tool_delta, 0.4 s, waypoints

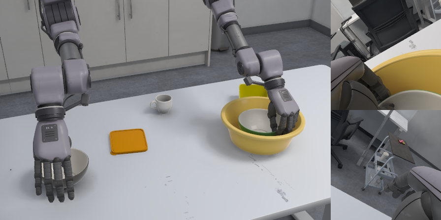R -228 629 778, 0 100 0, 22 0 -98, 96, tips 15 -12 123, 26 105 124, 5 106 125, -16 106 122, -40 102 103. L 347 740 1142, -6 100 -8, -46 4 88, 0, tips 16 -41 122, 21 -53 124, 5 -55 125, -11 -49 121, -29 -51 110. Base. Camera 801, 0 50 87, 100 0 0

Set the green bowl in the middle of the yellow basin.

R500500499t500500500 L500500502503499500500t505472486i499518492m500513493r500504498l500501500 B499500500
